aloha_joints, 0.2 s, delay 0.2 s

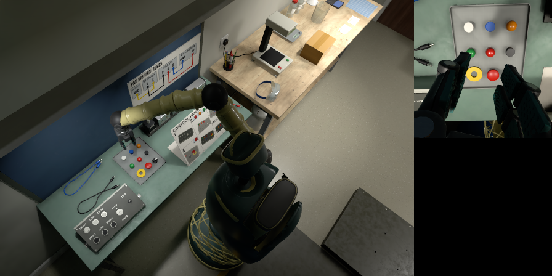R joints 152 -11 34 91 -8 -60 61, 676 165 243, -1 -1 -100, -37 -93 1, 42. Torso joints 555. Base. Camera -24 521 1603, 25 -42 -87, -78 -62 8
[2.644, -0.191, 0.593, 1.586, -0.148, -1.054, 1.060, 0.38, 0.555, 0.000, 0.000, 0.000]

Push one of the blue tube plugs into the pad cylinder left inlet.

[2.467, -0.258, 0.639, 1.407, -0.247, -1.057, 1.509, 0.38, 0.555, 0.000, 0.000, -0.001]
